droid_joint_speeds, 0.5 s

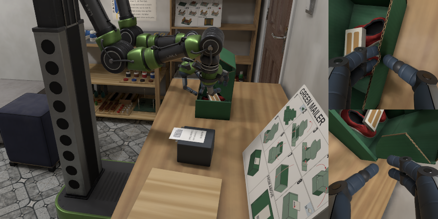R joints 8 18 91 13 -113 -62, 604 -170 971, 31 70 -64, 43 50 76, 13, tips 0 -16 145, 12 14 147, -12 15 147. L joints -18 5 94 28 -105 20, 508 -2 869, 42 -37 -83, -91 -16 -38, 6, tips 0 8 142, 12 -15 147, -12 -14 146. Torso joints 694. Base. Camera 581 -1217 1378, -17 88 -44, 98 18 -1

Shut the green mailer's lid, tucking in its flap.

[-0.14, 0.08, 0.29, -0.33, 0.01, -0.42, 0.89, 0.000, 0.000, 0.000, 0.000, 0.000, 0.000, 0.000, 0.000, 0.000, -0.01, -0.03, 0.18, 0.00, -0.12, 0.06, 0.79, 0.000, 0.014, 0.004, 0.000, -0.003, 0.001, 0.000, -0.003, 0.001, 0.000, 0.000, 0.000, 0.000]
